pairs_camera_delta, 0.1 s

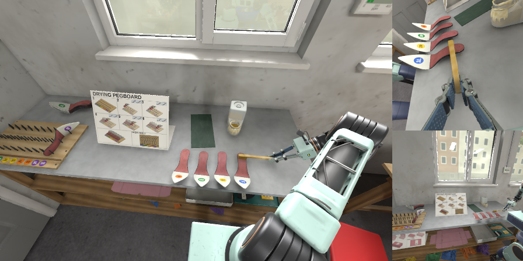R 393 145 826, -78 42 46, 13 -61 78, 13. Base. Head 6 49. Camera 757, 0 -66 -75

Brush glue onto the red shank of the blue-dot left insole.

position x=+2 y=-10 z=+15 rotation rx=-1.4 ry=+0.1 rz=+0.1 grip=-4 | base forward=+0 left=+0 turn_left=+0.0 | head pan=-0.2 tilt=-0.1
